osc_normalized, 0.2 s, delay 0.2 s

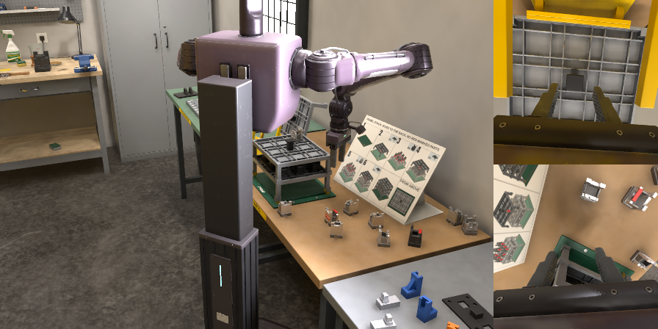R 355 -194 172, 0 0 -100, -99 12 0, 56. L 725 220 186, 66 -57 -49, 65 76 0, 50. Base. Camera -1256 -723 906, 79 45 -41, 49 -87 -2

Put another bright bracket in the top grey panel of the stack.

[-0.109, -0.174, -0.192, 0.001, 0.002, -0.211, -0.02, 0.000, -0.002, 0.000, 0.000, 0.000, 0.000, 0.10, 0.000, 0.000, 0.000]
